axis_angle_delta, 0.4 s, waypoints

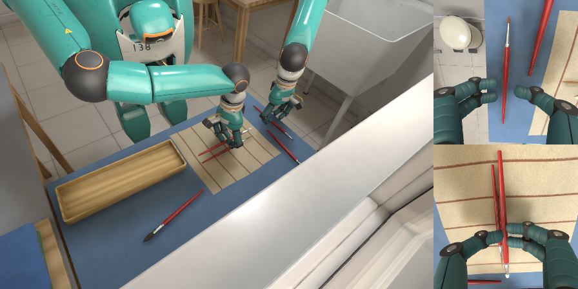R 414 72 28, 0 0 -100, -100 0 0, 3, tips 0 -12 129, 12 8 130, -12 8 130. L 416 269 20, 0 0 -100, 2 -100 0, 23, tips 0 21 130, 12 -19 131, -12 -19 131. Base. Camera 775 -249 615, -49 38 -78, 57 82 5

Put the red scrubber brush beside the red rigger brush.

right position: 0.3 0.0 -1.4; rotation: 0.36 -0.93 -0.08 0.1; gripper: 0.0; thumb: 0.0 0.3 -0.2; index: 0.0 -0.1 -0.1; middle: 0.0 -0.2 -0.1
left position: 0.0 0.0 -2.0; gripper: 2.3; thumb: 0.0 0.0 0.0; index: 0.0 0.0 0.0; middle: 0.0 0.0 0.0
